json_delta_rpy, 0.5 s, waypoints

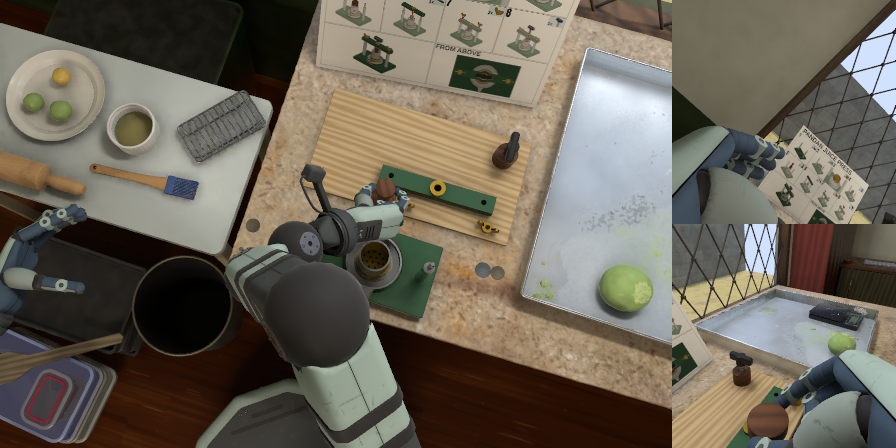R 464 -346 202, 60 -37 -71, -52 -85 1, 14, tips 13 21 104, 13 58 105, 5 38 53, -8 36 47. L 482 60 349, -13 -99 5, -98 14 12, 81, tips 13 10 103, 18 -89 104, 3 -89 105, -11 -90 102. Base. Camera 249 -194 1093, 21 -7 -98, -32 -95 0

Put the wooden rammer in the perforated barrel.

{"right": {"position": {"x": -99.8, "y": 54.8, "z": 4.5}, "rotation": {"roll": -0.2, "pitch": 0.1, "yaw": -5.7}, "grip": 0.00, "thumb": {"thumb_x": 0.9, "thumb_y": 14.0, "thumb_z": -3.7}, "index": {"index_x": 1.7, "index_y": -14.2, "index_z": -3.9}, "middle": {"middle_x": 0.0, "middle_y": 0.0, "middle_z": -0.1}, "ring": {"ring_x": 0.0, "ring_y": 0.0, "ring_z": -0.1}}, "left": {"position": {"x": -0.3, "y": 0.3, "z": 0.1}, "rotation": {"roll": 0.1, "pitch": -0.1, "yaw": 0.0}}, "base": {"forward": 0.0, "left": -0.1, "turn_left": 0.0}}
